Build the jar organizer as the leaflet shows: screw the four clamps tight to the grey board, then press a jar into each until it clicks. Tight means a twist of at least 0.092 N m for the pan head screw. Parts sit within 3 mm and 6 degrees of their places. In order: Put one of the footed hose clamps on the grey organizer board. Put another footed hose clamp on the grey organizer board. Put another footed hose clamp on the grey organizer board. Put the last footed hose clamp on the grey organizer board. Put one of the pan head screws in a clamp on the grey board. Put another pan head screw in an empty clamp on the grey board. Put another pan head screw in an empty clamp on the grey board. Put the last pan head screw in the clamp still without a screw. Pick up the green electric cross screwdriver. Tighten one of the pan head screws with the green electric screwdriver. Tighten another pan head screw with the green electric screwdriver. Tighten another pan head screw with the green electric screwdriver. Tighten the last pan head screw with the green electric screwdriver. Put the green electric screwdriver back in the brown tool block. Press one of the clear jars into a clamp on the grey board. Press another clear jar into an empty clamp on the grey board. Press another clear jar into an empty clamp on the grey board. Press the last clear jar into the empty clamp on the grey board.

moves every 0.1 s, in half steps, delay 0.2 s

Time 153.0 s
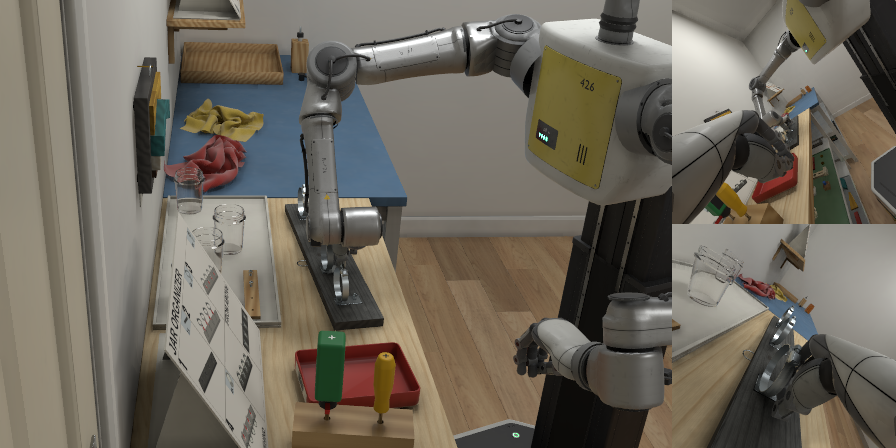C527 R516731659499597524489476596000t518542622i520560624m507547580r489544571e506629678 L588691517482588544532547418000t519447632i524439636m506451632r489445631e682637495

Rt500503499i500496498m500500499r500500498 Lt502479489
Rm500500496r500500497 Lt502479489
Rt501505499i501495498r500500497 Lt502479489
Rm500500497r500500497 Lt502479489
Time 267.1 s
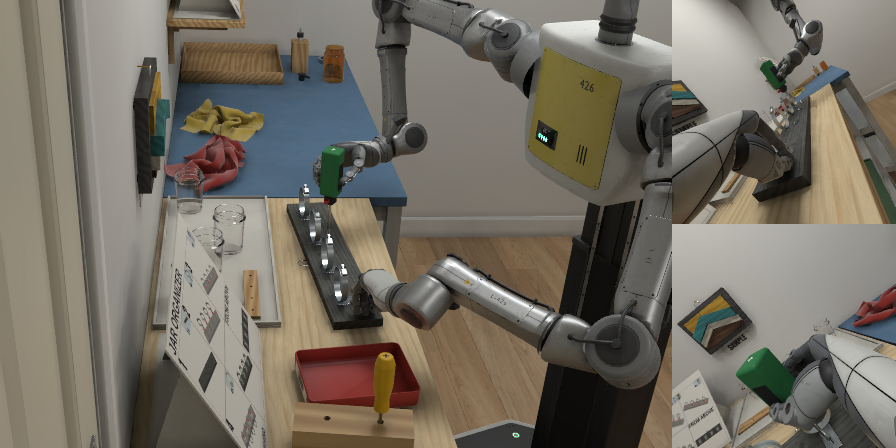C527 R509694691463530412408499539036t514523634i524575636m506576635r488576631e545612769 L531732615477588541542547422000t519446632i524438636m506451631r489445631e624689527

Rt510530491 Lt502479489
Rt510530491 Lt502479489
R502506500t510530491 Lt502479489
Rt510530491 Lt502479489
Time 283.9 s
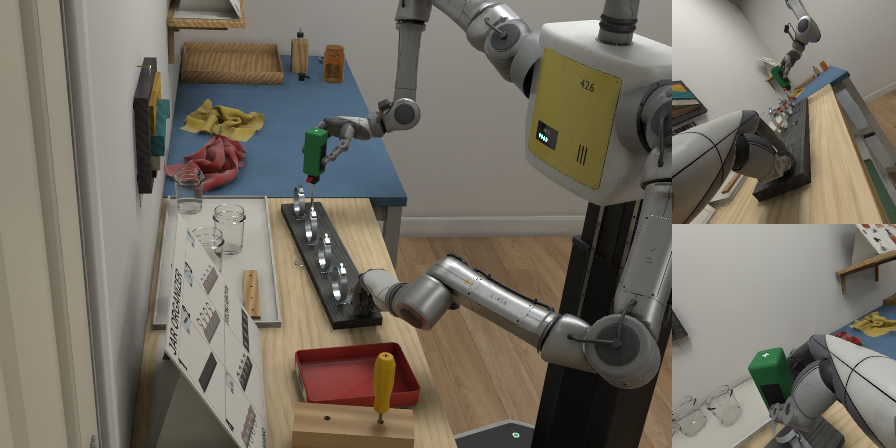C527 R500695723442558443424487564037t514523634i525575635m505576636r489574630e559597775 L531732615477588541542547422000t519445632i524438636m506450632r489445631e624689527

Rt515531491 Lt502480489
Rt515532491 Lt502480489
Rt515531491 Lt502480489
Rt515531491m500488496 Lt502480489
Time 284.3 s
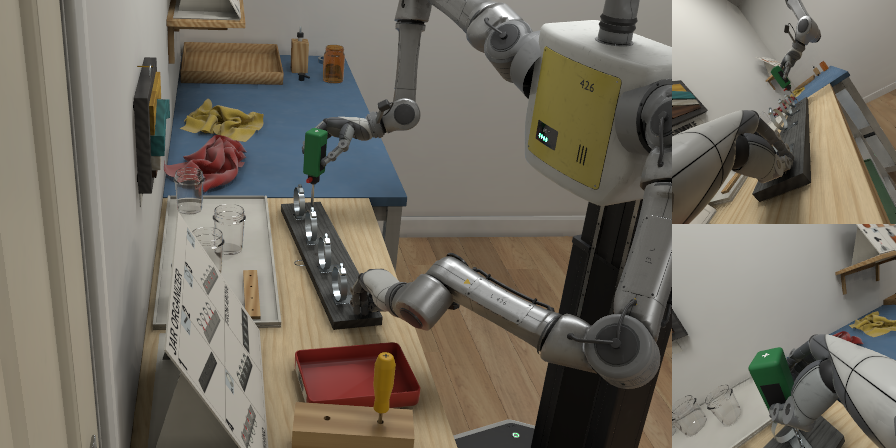C527 R500695723443559443423487563037t514523634i525576636m506577636r489574631e559598775 L531732615477588541542547422000t519445632i524438636m506450632r489445631e624689527

Rt515531491i497480494 Lt502480489
Rt515530491m499487495 Lt502480489
Rt515530491 Lt502480489
Rt515530491 Lt502480489
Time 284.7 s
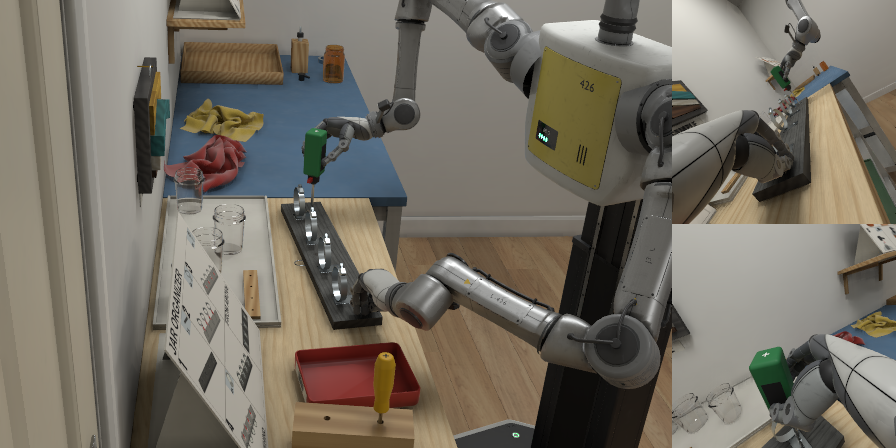C527 R500695723444559442423487562037t514523633i525576636m506578637r489574631e559597775 L531732615477588541542547422000t519445632i524438636m506450632r489445631e624689527

R500504500t515530491 Lt502480489
Rt515530491 Lt502480489
Rt515530491 Lt502480489
Rt515530491 Lt502480489
Rt515530491 Lt502480489
Rt515530492 Lt502480489
Rt515530492 Lt502480489
Rt515530492 Lt502480489
Rt515530492 Lt502480489
Rt515530492 Lt502480489
R502500500t515530492 Lt502480489
R502498498500502500500t515530492 Lt502480489
R500498498500496500500t515530492 Lt502480489
R498498500498492500500t515530492 Lt502480489
R500496500498490500500t515530491 Lt502480489
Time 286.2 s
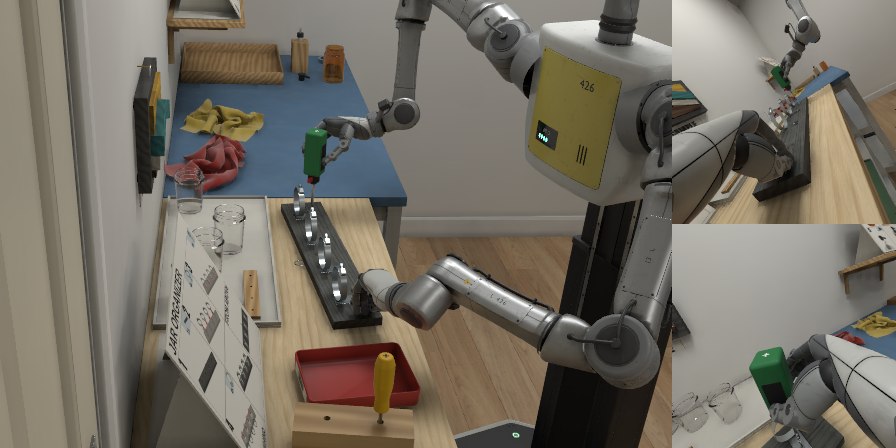C527 R500695723445559441421487560037t514523633i525576636m506577636r489574630e560597775 L531732615477588541542547422000t519445632i524438636m506450632r489445631e624689527

R500496500500492500500t515531491 Lt502480489
R502494500t515531491i498481494 Lt502480489
R502492500t515531491 Lt502480489
R502488498t515531491 Lt502480489
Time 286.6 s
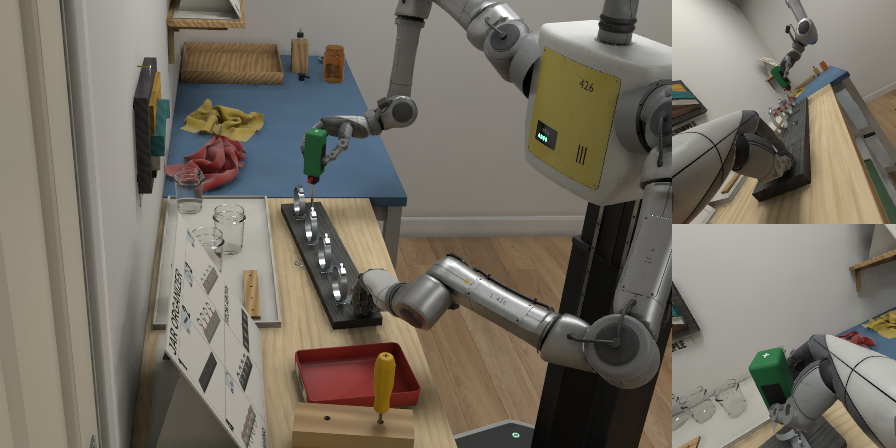C527 R500695723449559437417487555037t514523634i524576635m505577636r488573630e561595775 L531732615477588541542547422000t519445632i524438636m506450632r489445631e624689527

R502484498t515531491 Lt502480489
R504480499t515531491 Lt502480489
R504478499t515531491 Lt502480489
R502476500t515531491i498482495 Lt502480489
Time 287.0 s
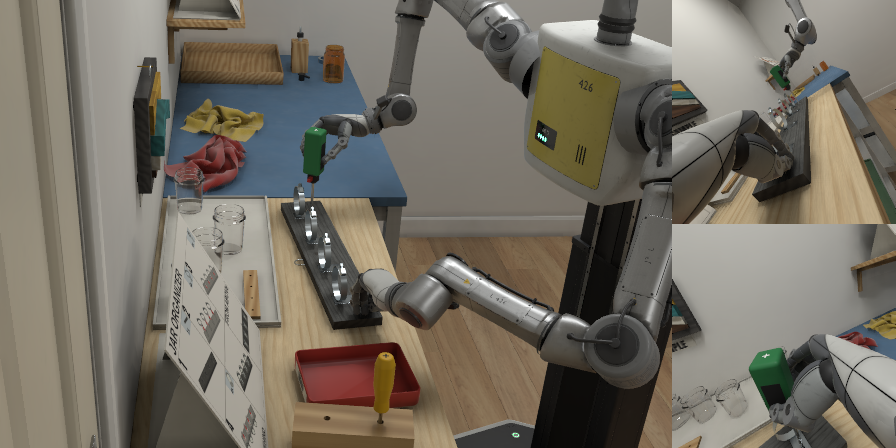C527 R500693723449559437417487555037t514522634i524575635m505577636r488573630e562594776 L531732615477588541542547422000t519445632i524438636m506450632r489445631e624689527

R502476502t515531491 Lt502480489
Rt515531491 Lt502480489
Rt515531491 Lt502479489
Rt515531491 Lt502479489
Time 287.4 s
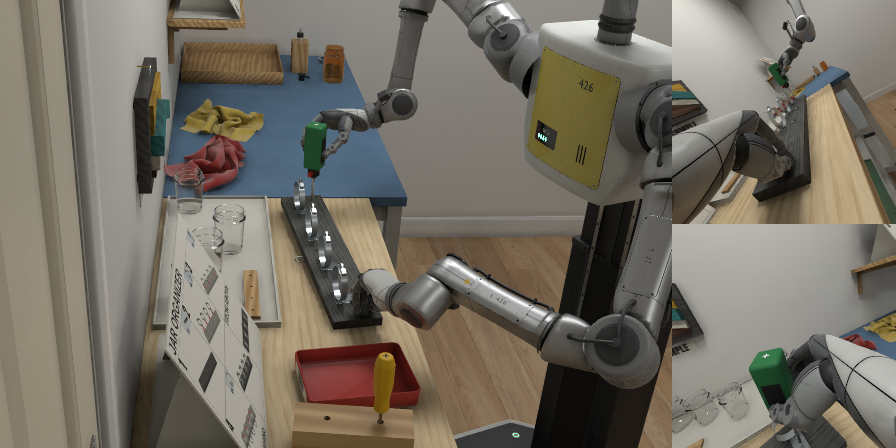C527 R500690723449559437417487555037t514522634i524575635m505576636r488573630e565591776 L531732615477588541542547422000t519445632i524438636m506450632r489445631e624689527

Rt515531491 Lt502480489
R504496499t515531491 Lt502479489
R504500499t515531491 Lt502479489
R504504499t515531491 Lt502479489
R502508500t515531491 Lt502479489
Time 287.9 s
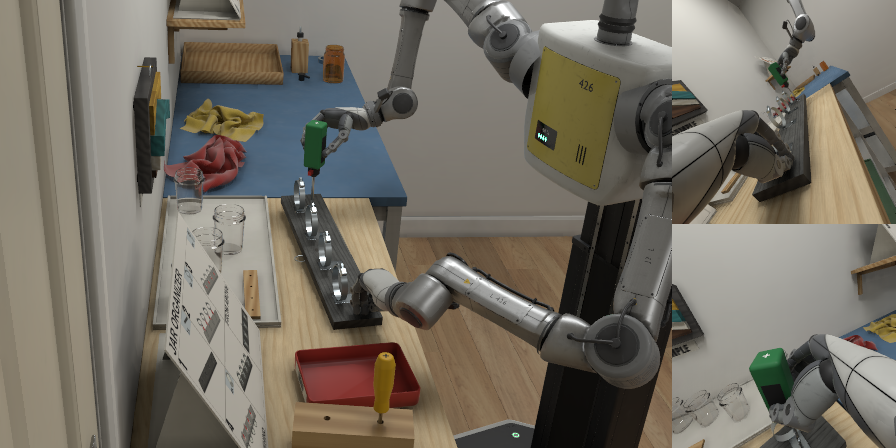C527 R500690723449559437417487555037t514522634i524575635m505576636r488573630e564591776 L531732615477588541542547422000t519445632i524438636m506450632r489445631e624689527

R502510500t515531491 Lt502479489
R504508499t514531491 Lt502479489
R503506497t514531491 Lt502479489
R503502497t514531491 Lt502479489
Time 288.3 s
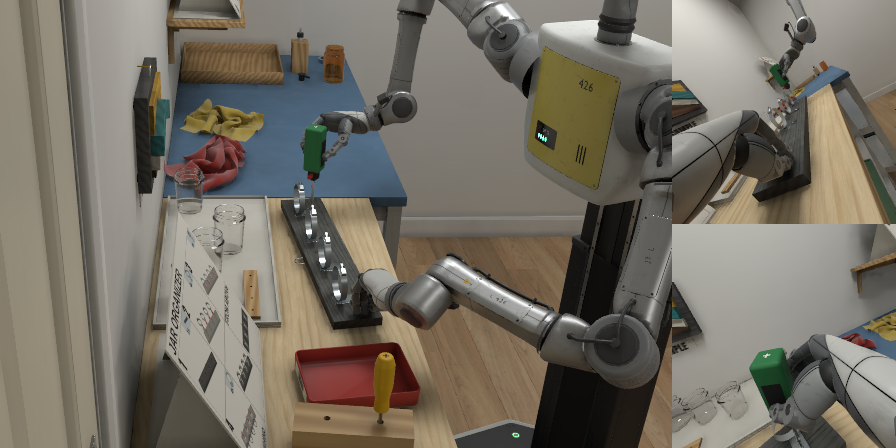C527 R500693724449559437417487555037t514522634i524575635m505577636r488573630e562594776 L531732615477588541542547422000t519445632i524438636m506450632r489445631e624689527

R502500498t514531491 Lt502479489
R502496500500498500500t514531491 Lt502479489
R502494500500496500500t514531492 Lt502479489
R502494500500496500500t514531491 Lt502479489
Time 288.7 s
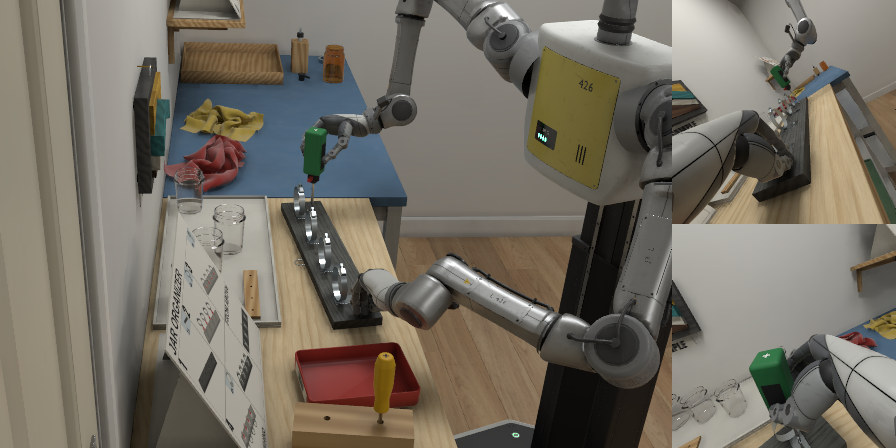C527 R500694724450559437417487554037t514522634i524575635m505576636r488573630e561595776 L531732615477588541542547422000t519445632i524438636m506450632r489445631e624689527

R502494500500496500500t514531491 Lt502479489
R502494500500496500500t514531491 Lt502479489
R502492500500496500500t514531491 Lt502479489
R504494499500496500500t514531491 Lt502479489
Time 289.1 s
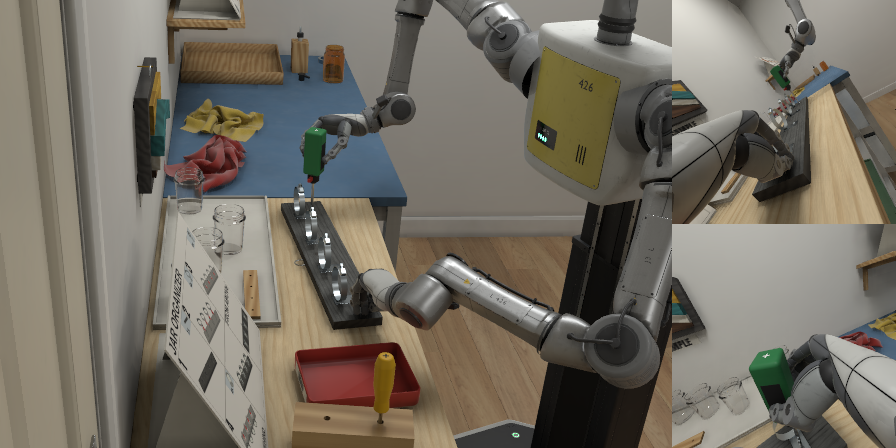C527 R499694724452559435415487551037t514522634i523575635m505576636r488572630e562594776 L531732615477588541542547422000t519445632i524438636m506450632r489445631e624689527

R504494499t514531491 Lt502480489
R502494500t514531491 Lt502480489
R502492500t514531491 Lt502479489
R504492499t514531491 Lt502480489
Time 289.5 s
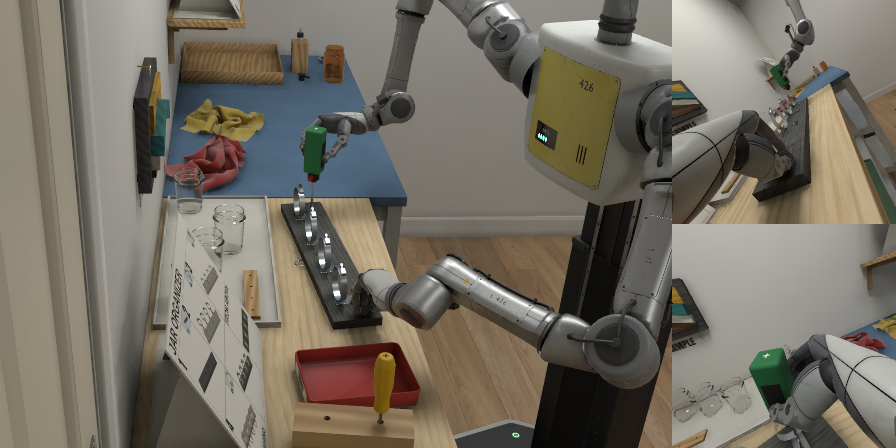C527 R500693724453559434414488550037t514522634i523575635m505576636r488572630e563593776 L531732615477588541542547422000t519445632i524438636m506450632r489445631e624689527

R503492497t514531491 Lt502480489
Rt514531491 Lt502480489
Rt514531491 Lt502480489
Rt514531491 Lt502480489
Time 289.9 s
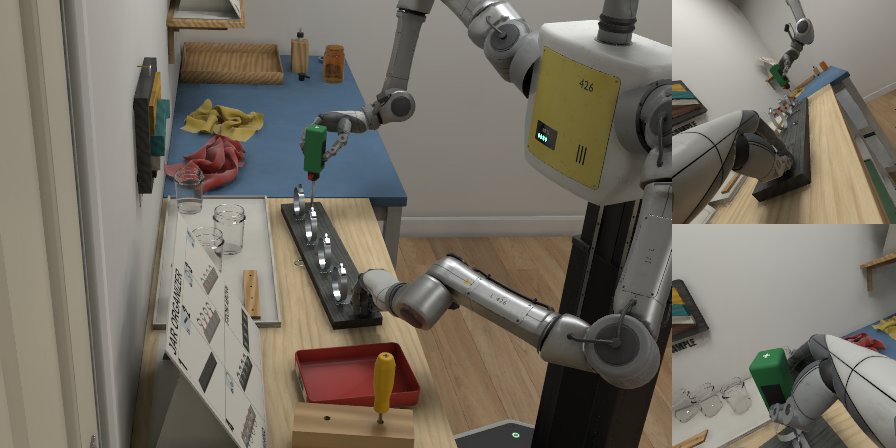C527 R500692723453559434414488550037t514522634i523575635m505576636r488572630e563592776 L531732615477588541542547422000t519445632i524438636m506450632r489445631e624689527

Rt514531491 Lt502480489
R502490500t514531491 L503504497t502480489
R502474500t514531491 L504496499t502480489
R503458497498498502500t514531491 L504488499t502480489
R504446491497498503500t514531491 L504478499t502479489
R504440481495500503500t514531491 L505474497t502479489
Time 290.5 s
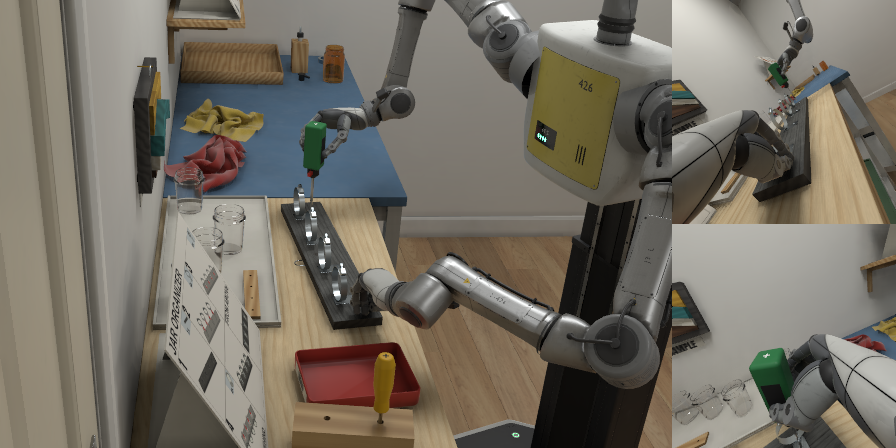C527 R499687723453558434414487549037t514522634i523575635m505576636r488572630e566589776 L531730615478589541542546422000t519445632i524438636m506451632r489445631e624689527

R502432463489500506500t514531491 L507476492t502479489
R498428443484496512500t514531491 L512476481t502479489
R491430428482492512500t514531491 L523472462500502500500t502479489
R487436419482490512500t513531491 L535468443t502479489
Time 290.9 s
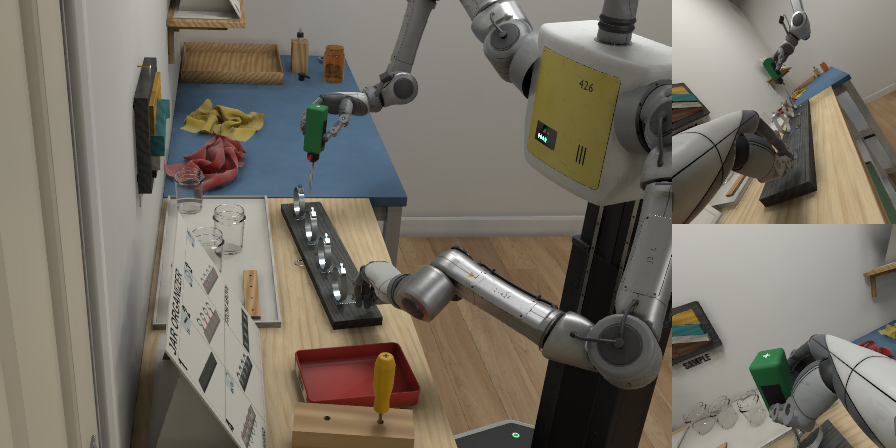C527 R499672714451550428414487549037t514522634i523575635m505576636r488572630e572584776 L533725612478589541542546422000t519446632i524438636m506451632r489445631e625687524

R483442412482486510500t513531491 L543462425500504500500t502479489
R483450410482484510500t513531491 L551458415502504500500t502479489
R482458406482484510500t513531491 L554454411502504500500t502479489
R481464404484482510500t513531491 L556456410t502479489
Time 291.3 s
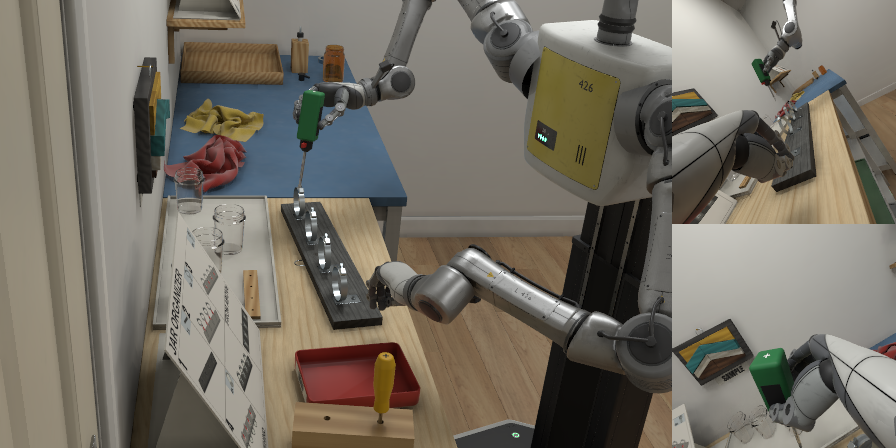C527 R494661695456536418410487542037t514522634i523575635m505576636r488572630e568586776 L542717596478588541541547421000t519446632i524438636m506451632r489445631e634678512

R479468402487482507500t513531492i499482495 L554458411500504500500t502479489
R481470402489482506500t513531492r500498500 L554460409t502479489
R482474399491482506500t513531491e430534470 L554460409502504498500t502479489
R484478397491480504500t513531491 L556460408502506498500t502479489
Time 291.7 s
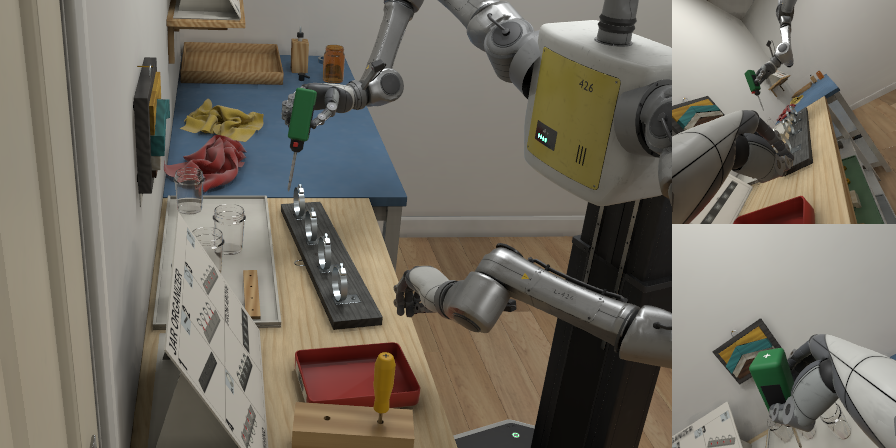C527 R490654673466526410406486531037t514522634i524575635m505576636r488572630e557594773 L553708577479588541539547421000t519446632i524438636m506451632r489445631e648664500

R484480397493482504500t513531491 L556460408t502479489
R488484398495482503500t513531491 L556462406500504500500t502479489
R492486395497482503500t513531491 L557464406500504500500t502479489
R492488395498484500500t513531491 L557466406502504498500t502479489
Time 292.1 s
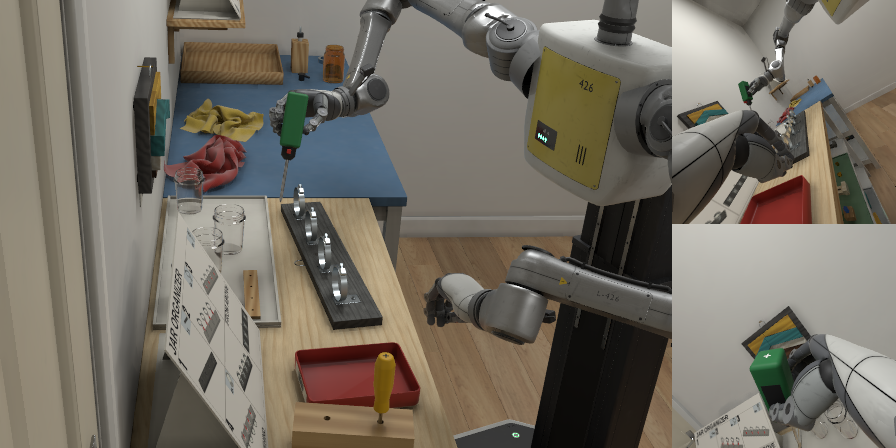C527 R487651653477522405403485520037t514522634i524575635m505576636r488572630e542601765 L563701560479588542537547420000t519446632i524438636m506451632r489445631e662653495

R496492396500486500500t513531491 L556468408502504498500t502479489
R498492396500486500500t513531491e433524428 L556470406502504498500t502479489
R502496395500486500500t513531491 L557472404500504498500t502479489
R504498395502488500500t513531491 L556476406500504498500t502479489e530460498
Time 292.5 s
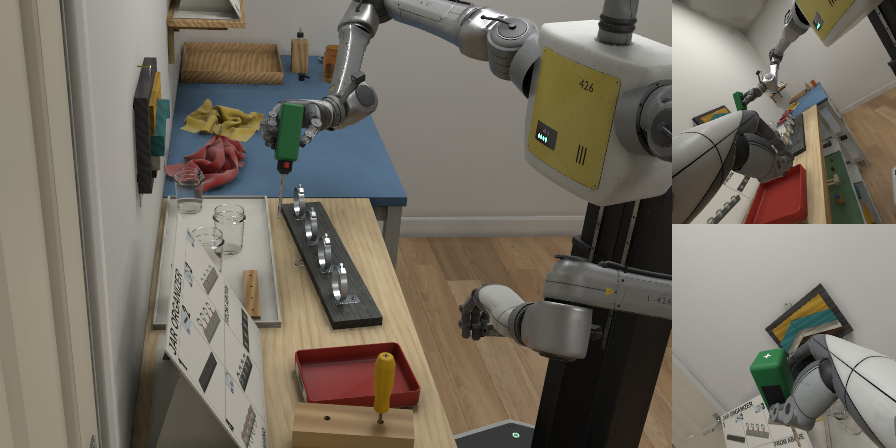C527 R486649631489521403402484508037t514522634i524575635m505576636r488572630e527607752 L574694540481588543535547419000t519446632i524438636m506451632r489445631e675643494

R508500396504490499500t513531491 L553486413500504500500t502479489e524470499
R512500395506490499500t513531491 L545492425502504500500t502479489e514480499
R513504397507490496500t513531491r501497499 L535500445t502479489
R517506398507492496500t513531491 L523504466500502498500t502479489
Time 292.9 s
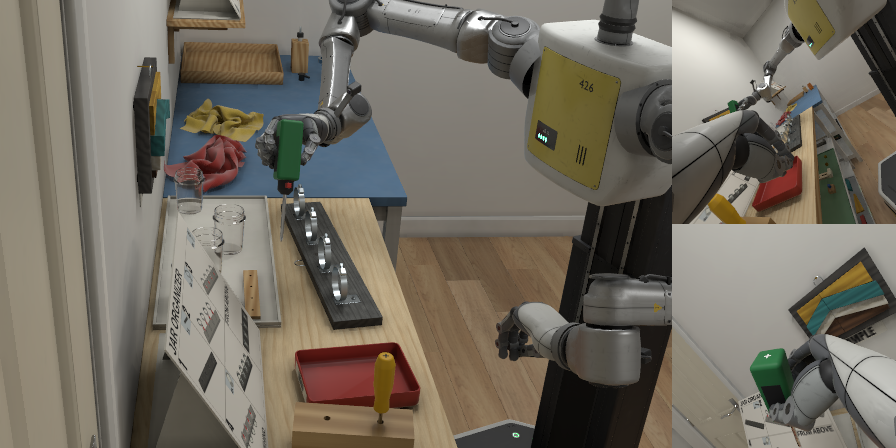C527 R487649608498523403401485499037t514522634i524575635m505576636r488572630e516611735 L585690522481588543533547418000t519446632i524438636m506451632r489445631e681635494

R519508400507494496500t513531491e462498398 L513504485t502479489
R521508399509494496500t513531491r500498500e466476389 Lt502479489
R524510401511494496500t513531491e474464379 Lt502479489
R528512400512496497500t512531491e481456373 Lt502479489
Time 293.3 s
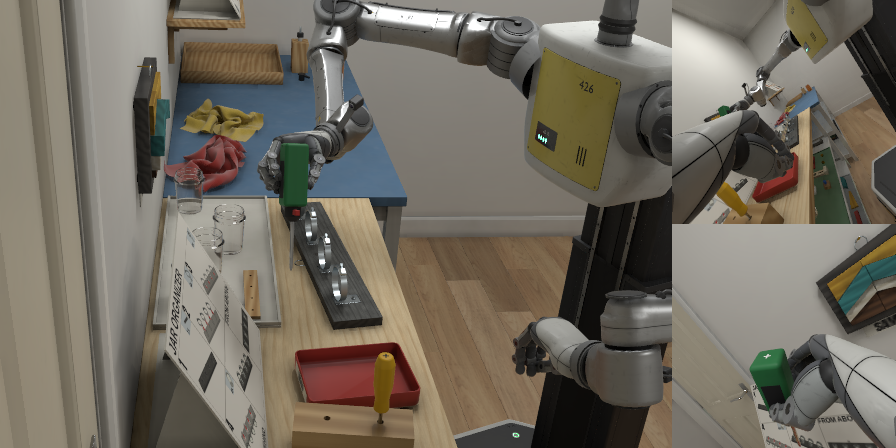C527 R492652582505529405401489491037t514522634i524575635m505576636r488572630e508610714 L588691517482588543533547418000t519446632i524438636m506451632r489445631e682635494

R530516401512498497500t512531491e490458369 Lt502479489
R530516403514498497500t512531491r501497499e500454369 Lt502479489
R531518405516500499500t512531491e510464373 Lt502479489
R533520405516502499500t512531491e518478373 Lt502479489
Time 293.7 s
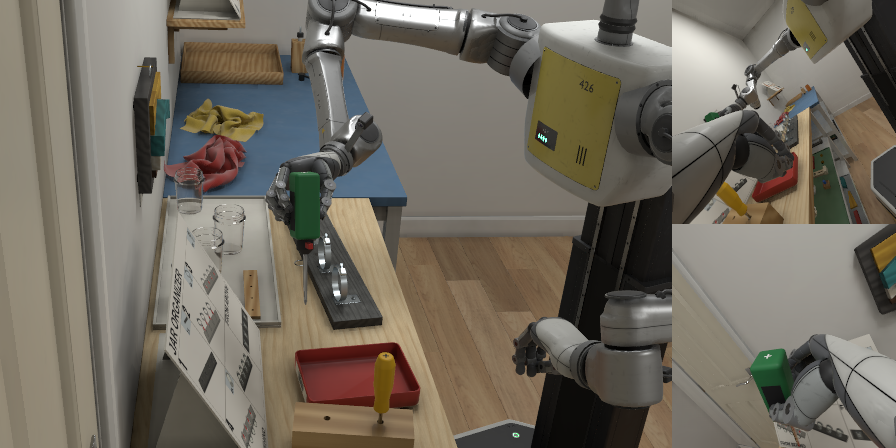C527 R497656563508536407401491488037t514522634i523575635m505576636r488572630e505601687 L588691517482588543533547418000t519446632i524438636m506451632r489445631e682635494

R535524407516504499500t512531491e529468369 Lt502479489
R534526409516506501500t512531491r500498500e540468364 Lt502479489
R534530409517506502500t512531491 Lt502479489
R532536409519508504500t512531491 Lt502479489
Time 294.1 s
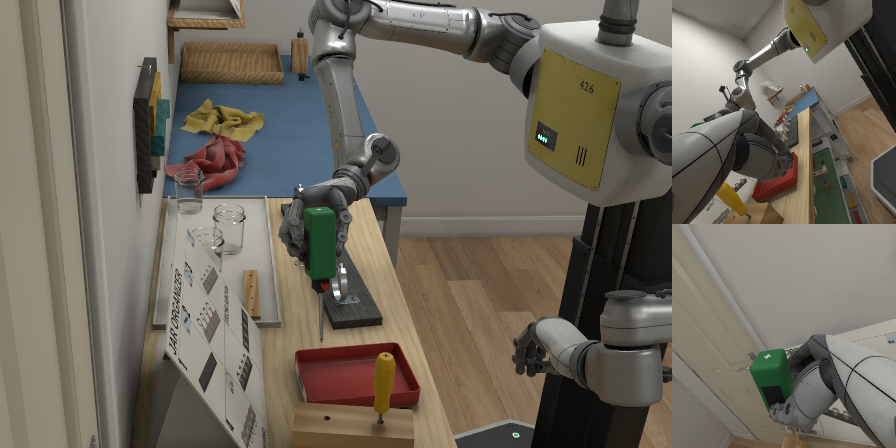C527 R504662542507546412401493488037t514522634i523575635m505576636r488572630e511595661 L588691517483588543533547418000t519446632i524438636m506451632r489445631e682635494

R527542416518510506500t512531491r500497499 Lt502479489
R523542427516508509500t512531491 Lt502479489
R515540448512508510500t512531491 Lt502479489
R508532470508506509500t512531491 Lt502479489
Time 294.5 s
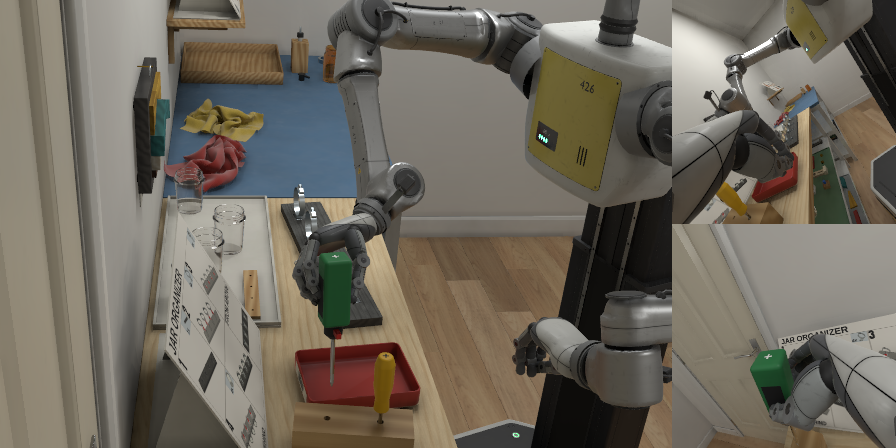C527 R510672522500558419401490492037t514522634i523575635m505576636r488572630e522596637 L588692517483588543533547418000t519446632i524438636m506451632r489445631e682635494

R504528491505504505500t512531491 Lt502479489
R501522504t512531491r501498500 Lt502479489
R499510506t512531491 Lt502479489
Rt512531491 Lt502479489
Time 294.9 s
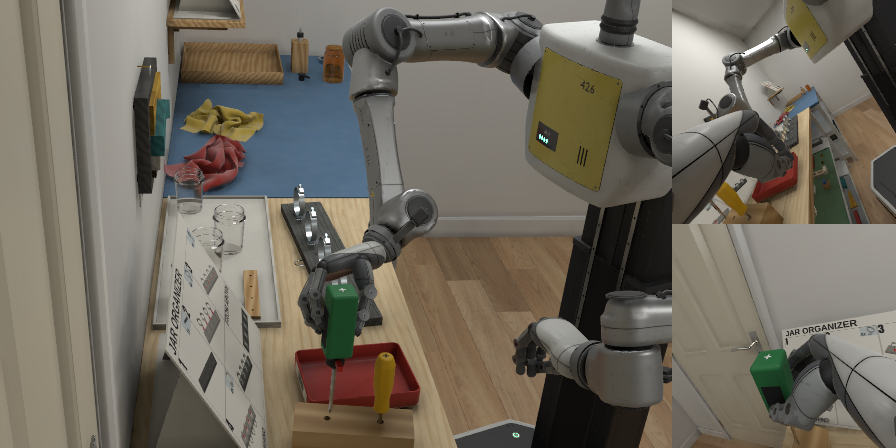C527 R511678519497561421401487494037t514523634i523575635m505576636r488572630e526600630 L588691517482588543533547418000t519446632i524438636m506451632r489445631e682635494

Rt512531491r500497499 Lt502479489
Rt512531491 Lt502479489
Rt512531491 Lt502479489
Rt512531491 Lt502479489
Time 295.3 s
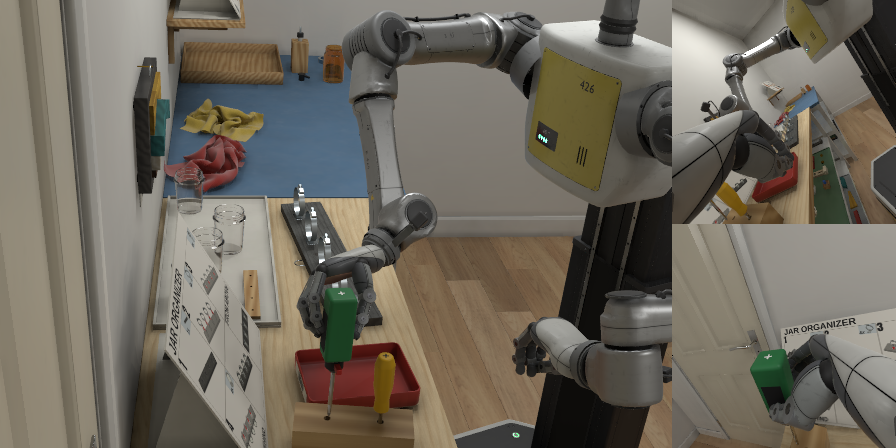C527 R511679519497561421401487494037t514522634i523575635m505576636r488572630e526601630 L588691517482588543533547418000t519446632i524438636m506451632r489445631e682635494

R499494506t512531491 L499498506t502479489
R500494508t511531491 Lt502479489
Rt511531491 Lt502479489
Rt511531491 Lt502479489
Rt511531491 Lt502479489
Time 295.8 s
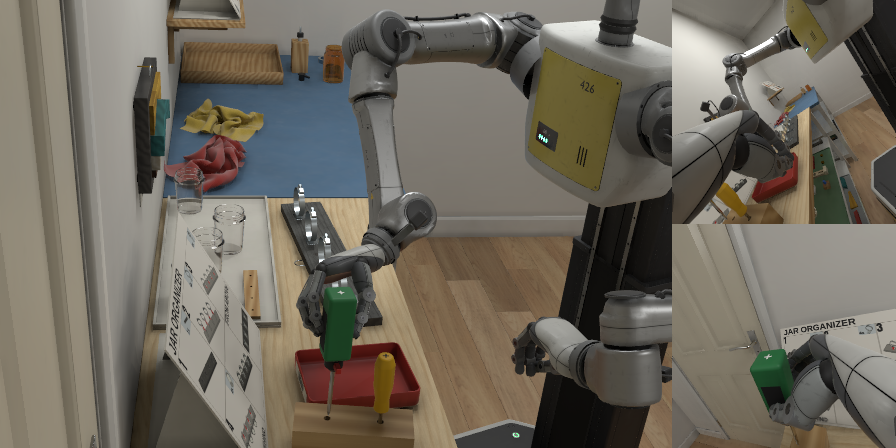C527 R511678520497561421401487494037t514522634i523575635m505576636r488572630e526600630 L588692517482588543533547418000t519446632i524438636m506451632r489445631e682635494

Rt511531491 Lt502479489
R499500504502498500500t511531491 Lt502479489
R497502507504496499500t511531491 L501496504t502479489
R493502508505496497500t511531491 Lt502479489
R493502508505496497500t511531491 Lt502479489
R495504507503496497500t511531491 Lt502479489
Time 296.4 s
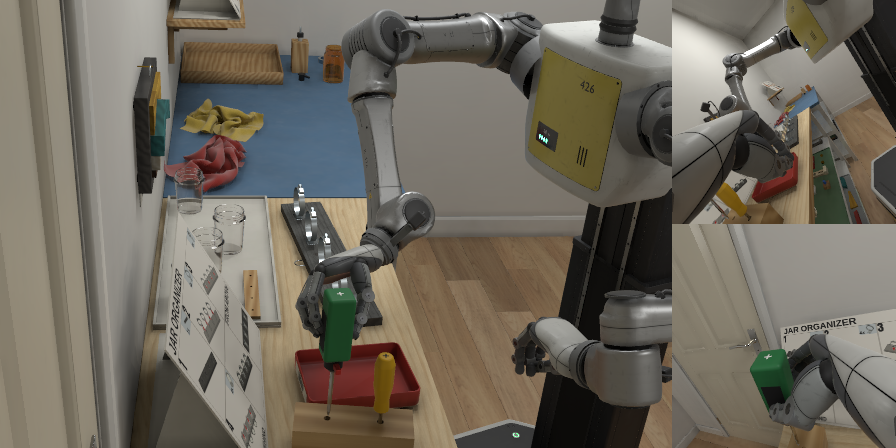C527 R510679520498563422401488492037t514522634i523575635m505576636r488572630e525600631 L588691517482588543533547418000t519446632i524438636m506451632r489445631e682635494

R499504506502498500500t511531491 Lt502479489
R499504504t511531491 Lt502479489
R501504504t511531491 Lt502479489
R501506504t511531491 Lt502479489
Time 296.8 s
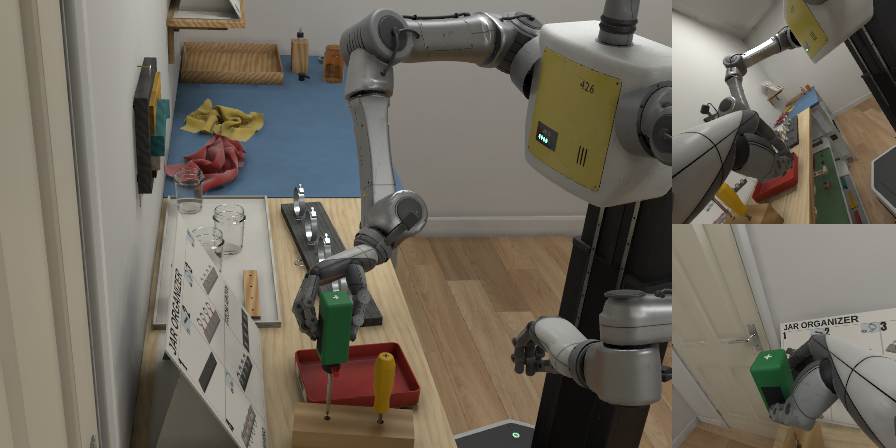C527 R509681521501565424401489490037t514522634i523575635m505576636r488572630e525600631 L587691517482588543533547418000t519446632i524438636m506451632r489445631e682635494

R501508504t511531491 Lt502479489
R501508504t511531491 Lt502479489
R503506505t511531491 Lt502479489
R503502503t511531491 Lt502479489
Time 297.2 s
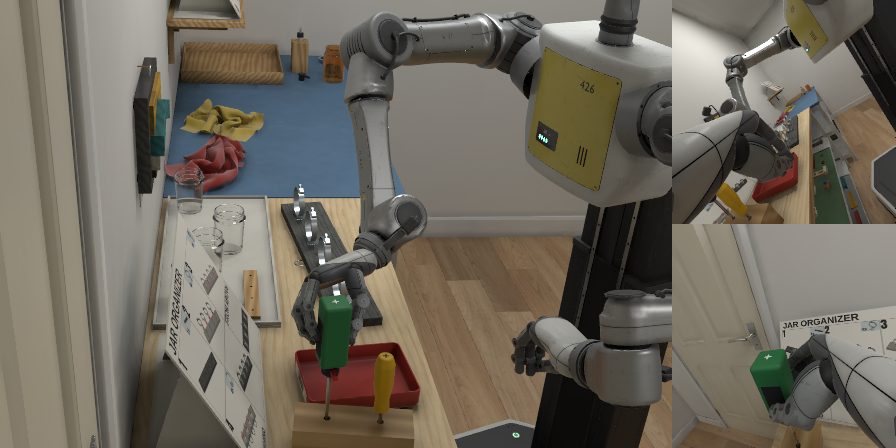C527 R509684521501565424401489490037t514522634i523575635m505576636r488572630e525602631 L588691517482588543533547418000t519446632i524438636m506451632r489445631e682635494

Rt511531491 Lt502479489
Rt511531491 Lt502479489
Rt510531491r501498500 Lt502479489
R501496504t510531491 Lt502479489
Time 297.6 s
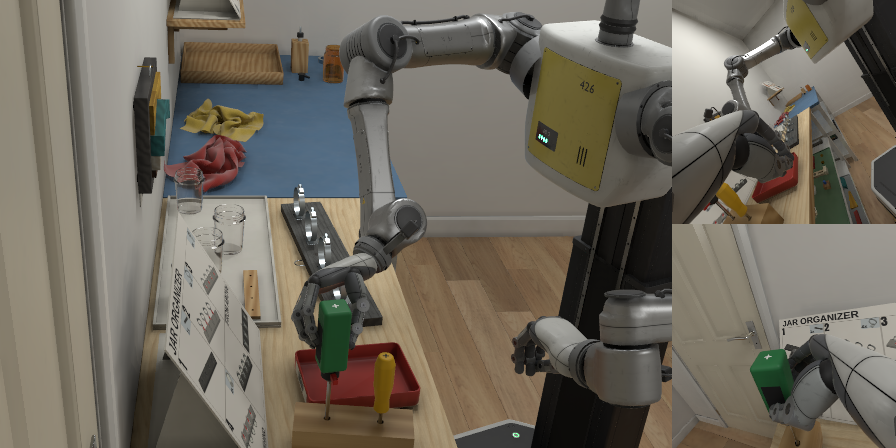C527 R509684521501565424401489490037t514522634i523575635m505576636r488572630e525603631 L588691517482588543533547418000t519446632i524438636m506451632r489445631e682635494

R501510504t510531491 Lt502479489
R501528506t510531491r500497499 Lt502479489
R503540503t510531491 Lt502479489
R501546504t510531491 Lt502479489
R501538504t510531491 Lt502479489
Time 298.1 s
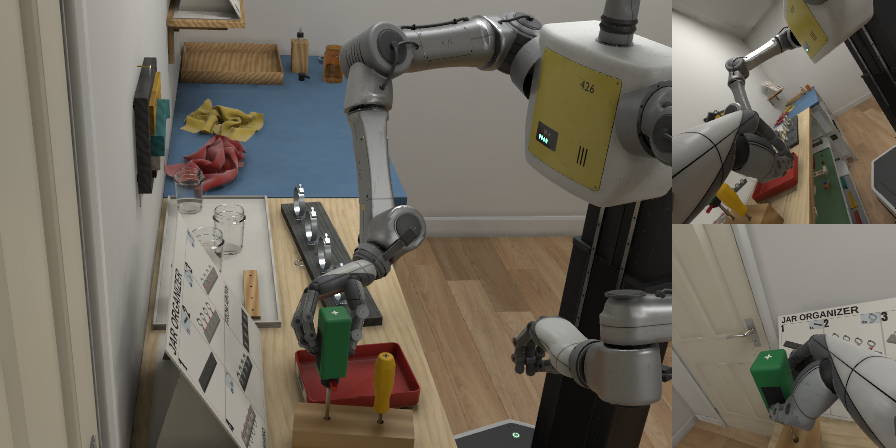C527 R509690521501565424401489490037t514522634i523575635m505576636r488572630e525608630 L588691517482588543533547418000t519446632i524438636m506451632r489445631e682635494

R503524505t510531491 Lt502479489
R501514504t510531491 Lt502479489
R501510504t510531491 Lt502479489
R501506504t510531491 Lt502479489
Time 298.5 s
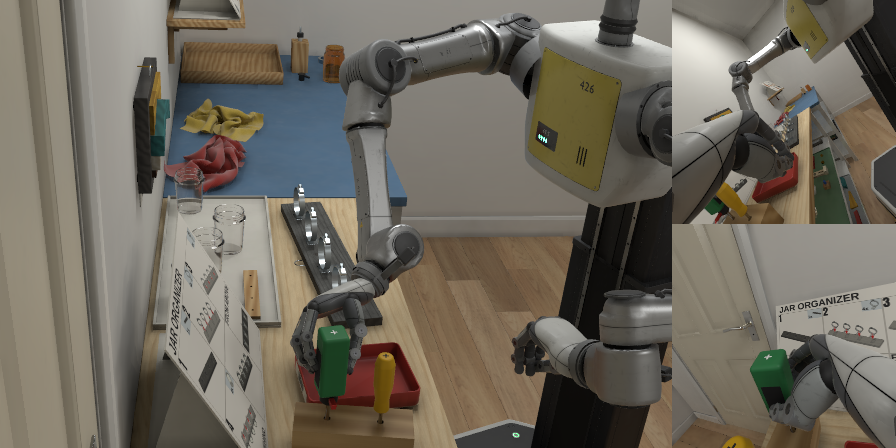C527 R509697521501565424401489490037t514522634i523575635m505576636r488572630e525614630 L588691517482588543533547418000t519446632i524438636m506451632r489445631e682635494

Rt510531491 Lt502479489
Rt510531491 Lt502479489
Rt510531491 Lt502479489
Rt509528493i500485496m500490496r500498500 Lt502479489
Rt504513498i500493499m500495499r500499500 Lt502479489
Rt500499500i499500500m500500501r500501500 Lt502479489
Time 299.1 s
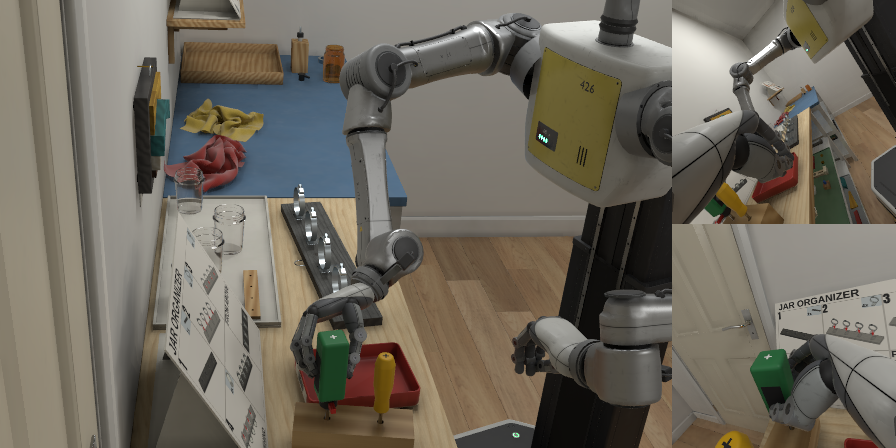C527 R509698521501565424401489490037t514522634i523575635m505576636r488572630e526615629 L588691517482588543533547418000t519446632i524438636m506451632r489445631e682635494

Ri499501500m500501500 Lt502479489
Lt502479489
Rt500501500i500501500m500501499r500501500 Lt502479489
Rt500499500i500502500m500502500r500503500 Lt502479489
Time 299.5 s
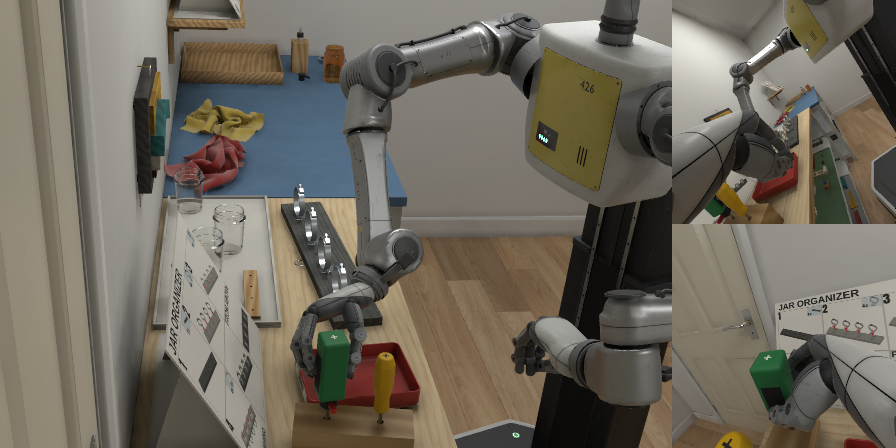C527 R509698521501565424401489490041t514520634i523577636m505578636r488573630e526615629 L588691517482588543533547418000t519446632i524438636m506451632r489445631e682635494

Rt499496500i500506500m500506500r500507500 Lt502479489
Rt499493500i501508500m501508500r500511501 Lt502479489
Rt499493500i501510500m501510500r501513501 Lt502479489
Rt499492500i501510500m501510500r501513501 Lt502479489
Ri501508500r500509500 Lt502479489
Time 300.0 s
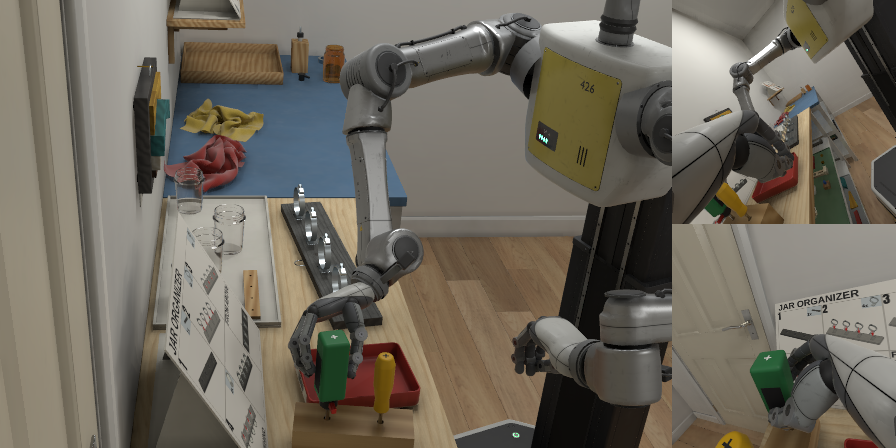C527 R509698521501565424401489490056t513514634i524585636m506586636r488585631e526615629 L588691517482588543533547418000t519446632i524438636m506451632r489445631e682635494

Rr500505500 Lt502479489
Lt502479489
Lt502479489
R503492512 Lt502479489
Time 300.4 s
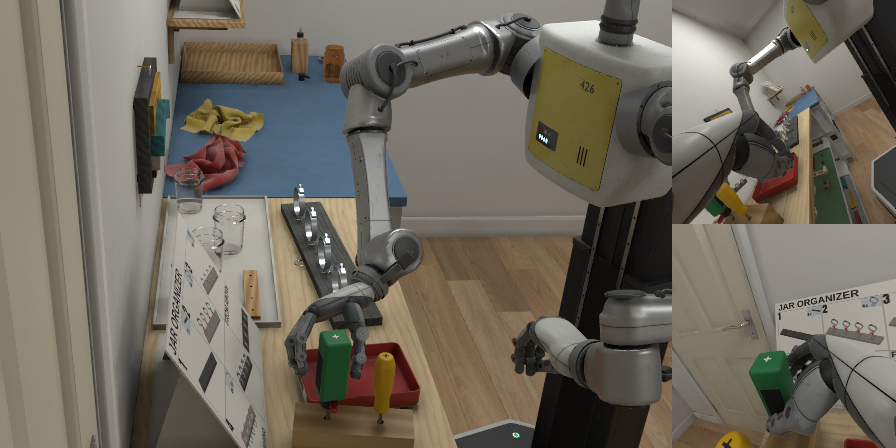C527 R509698521501565424401489490068t512508634i525593636m506593636r489594631e526615629 L588691517482588543533547418000t519446632i524438636m506451632r489445631e682635494

R501482522e488490513 Lt502479489
R499470535e482476522 Lt502479489e496502499
R501464541e481468527 Lt502479489
R501460543 Lt502479489
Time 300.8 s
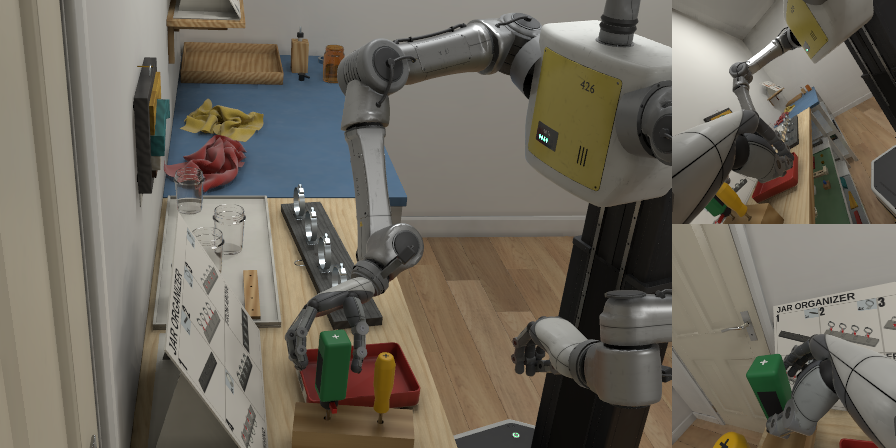C527 R509695525501565424401489490068t512508634i525593636m506593636r489594631e523612633 L588691517482588543533547418000t519446632i524438636m506451632r489445631e682635494

R501458541 Lt502479489
R500450527 Lt502479489
R501442512 Lt502479489
R503446503 Lt502479489
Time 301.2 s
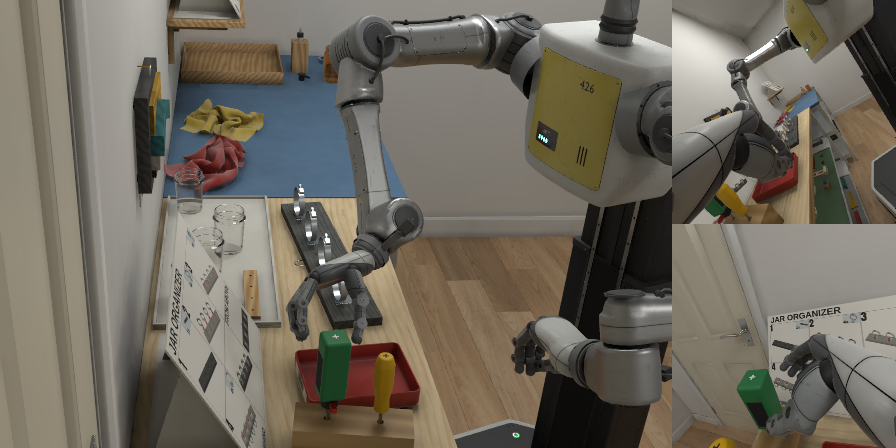C527 R509686532500565424401489490068t512508634i525593636m506593636r489594631e520602638 L588691517482588543533547418000t519446632i524438636m506451632r489445631e682635494

R502458502 Lt502479489
R500474502 Lt502479489
Lt502479489
Lt502479489
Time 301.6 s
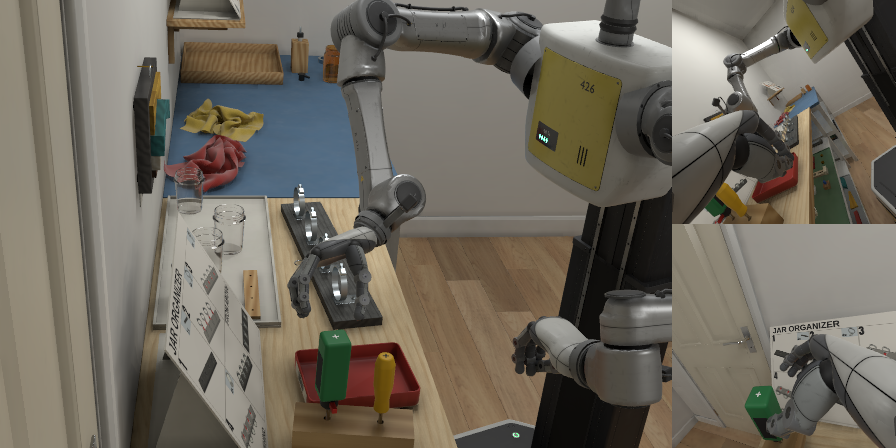C527 R509677532501565424401489490068t512508634i525593636m506593636r489594631e520594640 L588691517482588543533547418000t519446632i524438636m506451632r489445631e682635494

Lt502479489
Lt502479489
R503498503 Lt502479489
Lt502479489
R503498503 Lt502479489
Lt502479489
Lt502479489
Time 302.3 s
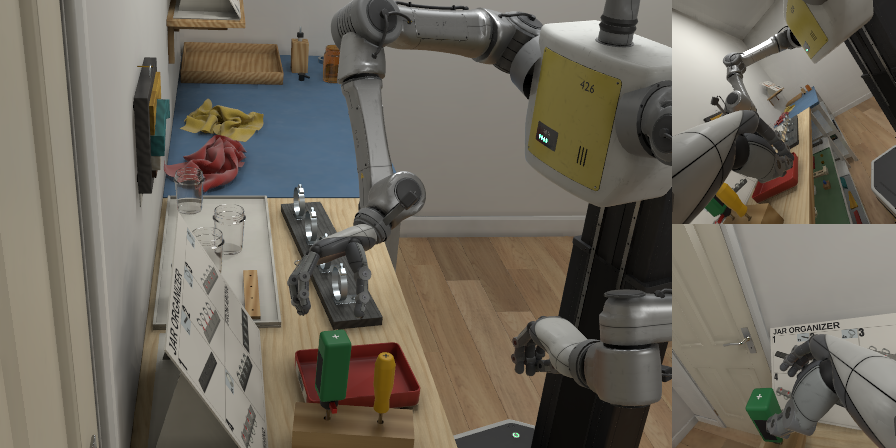C527 R509677532501565424401489490068t512508634i525593636m506593636r489594631e520594640 L588691517482588543533547418000t519446632i524438636m506451632r489445631e682635494

Lt502479489
Lt502479489
Ri500501500 Lt502479489
Rt500497500i499504500m500493498r500497500 Lt502479489
Rt499491500i496511500m499471485r499477493 Lt502479489
Rt498485499i494512500m499459464r499458474 Lt502479489
Rt498485499i494511500m500467455r500456449 Lt502479489
Ri495508499m501484462r502476452 Lt502479489
Rm501495481r502492472 Lt502479489
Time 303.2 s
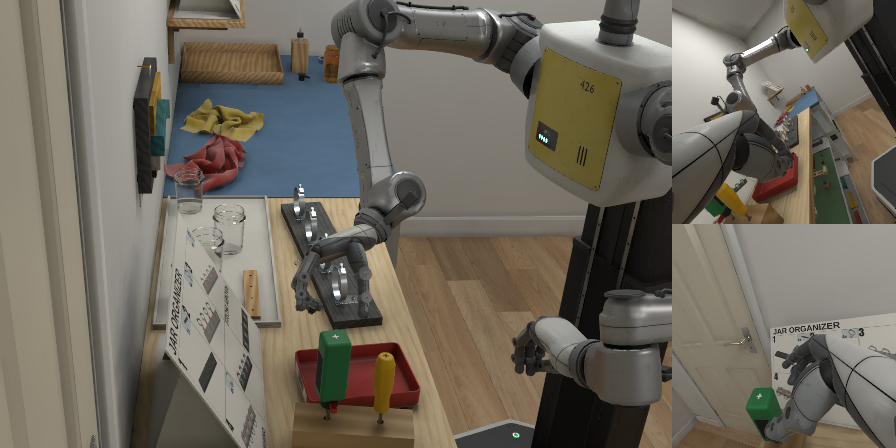C527 R509677532501565424401489490069t509494634i519607636m505552601r488551603e520594640 L588691517482588543533547418000t519446632i524438636m506451632r489445631e682635494

Ri499503499m501498493 Lt502479489
Rm500499497r500500495 Lt502479489
R499496506500500498500t501504501i500498501 L500496508500502500500t502479489
R496490519496502493500t501506501i500495501m500500499 L495494526498508500500t502479489
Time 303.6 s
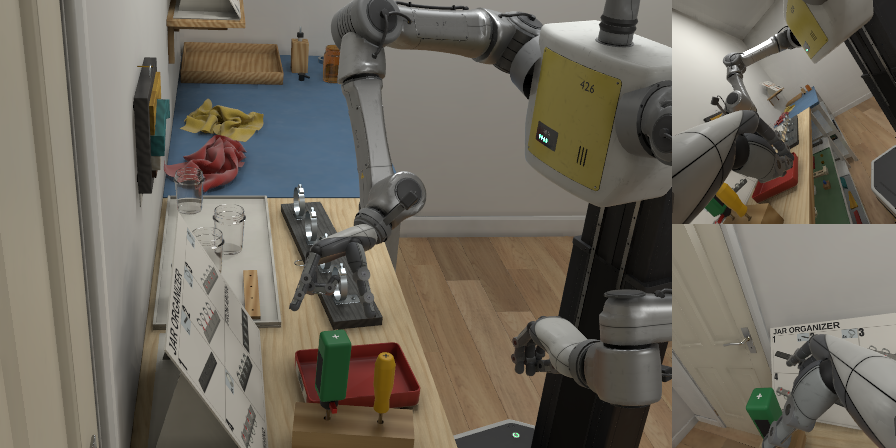C527 R509677532501565424401489490072t509490633i516611635m507547582r490543575e520594640 L588691517482588543533547418000t519446632i524438636m506451632r489445631e682635494

R490482537491506486500r500500499 L490492549498516500500t502479489
R479478564487510478500t500501500i500497500 L486492577500522502500t502479489
R471480586484512475500t500507501i500492502m500500499r500500499 L484498598503526503500t502479489
R467484601484512475500t500500499i500499500m500501500r500499500e456510608 L487504609504526501500t502479489
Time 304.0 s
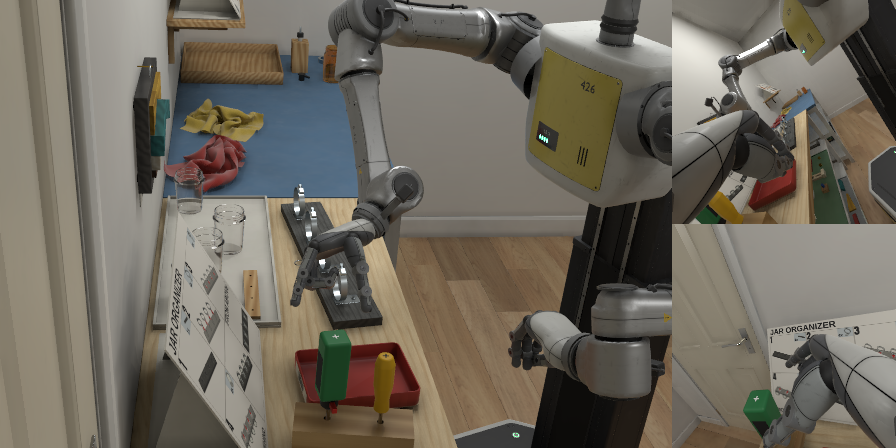C527 R508675537503561421400496493064t510496634i517606636m507547580r489544571e516593648 L586691524486589544526546415000t519446632i524438636m506451632r489445631e678638493

R464490610484514475500t500501500i500498500m500501500e460514617 L490508615508526500500t502479489
R467494612484516475500t499507501i500492501m500500498r500500498e468518617 L490510615510524500500t502479489
R467500612487516476500t500499500i500502499m500499500r500501500e477520613 L487514611510524500500t502479489
R467504612488516480500t500504500i500499500e484522614 L483516612508522500500t502479489
